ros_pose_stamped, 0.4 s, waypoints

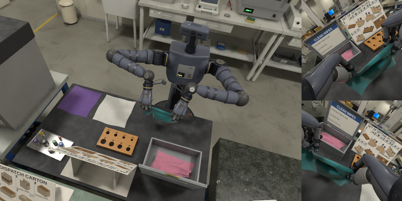R 472 -198 981, 5 17 -98, 100 -7 4, 0, tips 14 37 125, 22 50 126, 5 49 125, -13 47 122, -28 48 109. L 495 -41 981, 0 -18 -98, -97 24 -4, 0, tips 12 -45 123, 22 -52 126, 4 -57 123, -12 -48 122, -28 -50 109. Base. Camera 1234 -109 2005, -63 -7 -77, -19 98 6
right_pose: {position: {x: 0.4716, y: -0.1975, z: 0.9814}, orientation: {x: -0.729, y: -0.679, z: -0.077, w: 0.044}}
right_gripper: {position: 0.0000}
right_thumb: {thumb_x: 0.0142, thumb_y: 0.0374, thumb_z: 0.1247}
right_index: {index_x: 0.0219, index_y: 0.0502, index_z: 0.1256}
right_middle: {middle_x: 0.0050, middle_y: 0.0489, middle_z: 0.1254}
right_ring: {ring_x: -0.0128, ring_y: 0.0473, ring_z: 0.1219}
right_little: {little_x: -0.0279, little_y: 0.0485, little_z: 0.1095}
left_pose: {position: {x: 0.4949, y: -0.0414, z: 0.9810}, orientation: {x: 0.614, y: -0.784, z: 0.071, w: 0.057}}
left_gripper: {position: 0.0000}
left_thumb: {thumb_x: 0.0117, thumb_y: -0.0446, thumb_z: 0.1233}
left_index: {index_x: 0.0224, index_y: -0.0524, index_z: 0.1263}
left_middle: {middle_x: 0.0045, middle_y: -0.0568, middle_z: 0.1233}
left_ring: {ring_x: -0.0123, ring_y: -0.0484, ring_z: 0.1219}
left_little: {little_x: -0.0279, little_y: -0.0499, little_z: 0.1095}
base: {forward: 0.0000, left: 0.0000, turn_left: 0.000}

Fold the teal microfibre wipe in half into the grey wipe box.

right_pose: {position: {x: 0.4867, y: -0.1447, z: 0.9870}, orientation: {x: -0.734, y: -0.673, z: -0.083, w: 0.047}}
right_thumb: {thumb_x: 0.0222, thumb_y: 0.0826, thumb_z: 0.0967}
right_index: {index_x: 0.0180, index_y: 0.0236, index_z: 0.1110}
right_middle: {middle_x: 0.0049, middle_y: 0.0354, middle_z: 0.1178}
right_ring: {ring_x: -0.0128, ring_y: 0.0472, ring_z: 0.1219}
right_little: {little_x: -0.0278, little_y: 0.0485, little_z: 0.1095}
left_pose: {position: {x: 0.5078, y: 0.0121, z: 0.9865}, orientation: {x: 0.609, y: -0.788, z: 0.069, w: 0.057}}
left_thumb: {thumb_x: 0.0215, thumb_y: -0.0859, thumb_z: 0.0959}
left_index: {index_x: 0.0176, index_y: -0.0227, index_z: 0.1106}
left_middle: {middle_x: 0.0048, middle_y: -0.0482, middle_z: 0.1195}
left_ring: {ring_x: -0.0123, ring_y: -0.0483, ring_z: 0.1219}
left_little: {little_x: -0.0277, little_y: -0.0505, little_z: 0.1094}
